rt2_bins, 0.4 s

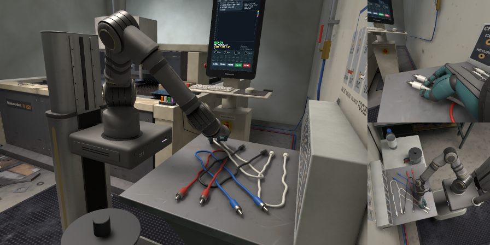R 389 105 14, -40 49 -78, 71 70 7, 5, tips 12 27 105, 13 52 105, 6 37 62. Base. Camera 633 -671 318, -41 87 -28, 90 44 3

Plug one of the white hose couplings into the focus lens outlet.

0 128 128 127 128 128 128 255 128 132 128 129 125 128 128 128 128 128 128 128
